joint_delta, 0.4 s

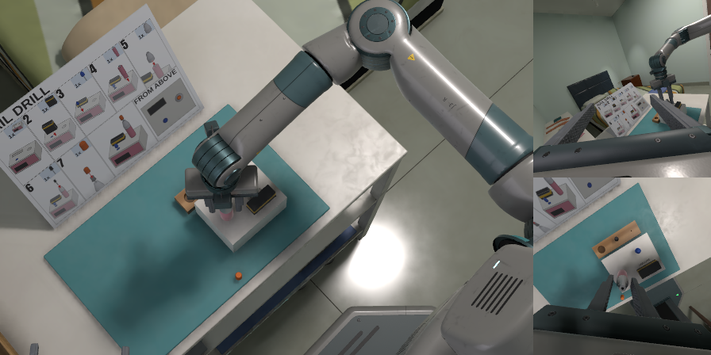R joints 91 10 -104 96 -91 76 129, 557 39 153, 0 0 -100, -68 -73 0, 40. L joints 3 33 47 122 105 -81 134, 490 414 388, 70 -71 -7, -70 -68 -21, 128. Torso joints 721. Camera 178 327 1721, 22 -23 -95, -72 -70 1

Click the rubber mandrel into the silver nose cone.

R524507518512521516496500 L500500501500500500500500
